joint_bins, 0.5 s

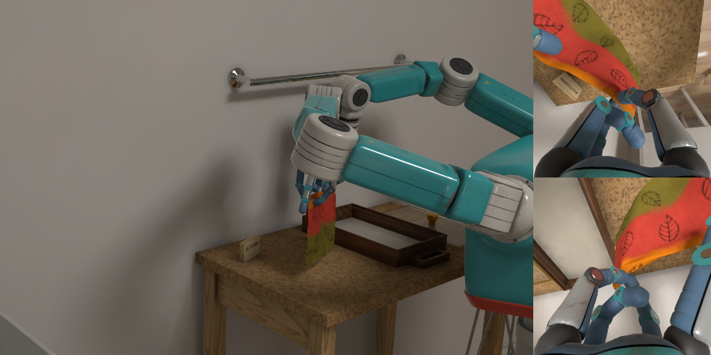R joints 123 19 -93 65 115 -82 52, 503 46 166, 14 -3 -99, 95 28 12, 0, tips 0 0 118, 98 0 107, 0 11 124, 17 0 79. L joints 103 67 -75 108 -73 91 -99, 452 219 168, 5 -1 -100, -96 -29 -4, 0, tips 0 2 120, -17 0 79, 0 -10 123, -97 0 107. Torso joints 300. Base. Camera -392 1640 672, 54 -80 -27, -82 -57 3

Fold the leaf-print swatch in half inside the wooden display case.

122 135 130 119 122 122 44 0 128 128 128 128 128 128 128 128 128 128 128 128 147 101 120 133 140 122 230 0 128 128 128 128 128 128 128 128 128 128 128 128 128 128 128 128
